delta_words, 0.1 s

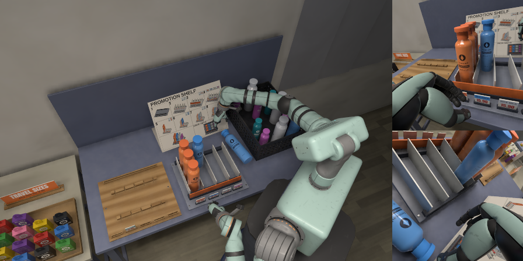R 128 1213 990, 28 95 16, -80 33 -50, 36, tips 13 6 105, 13 73 105, 5 36 63. L 90 1213 521, 28 82 51, 88 -1 -47, 13, tips 13 -27 104, 20 -52 106, 6 -52 105. Base. Camera 1348, -1 79 62, 100 1 0

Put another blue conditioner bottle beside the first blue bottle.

R right 10 down 35 away 6 tipaway 0 close 1t500500500i500499500m500500501 L right 0 close 1t500500500i500500500m500500500 B500500500
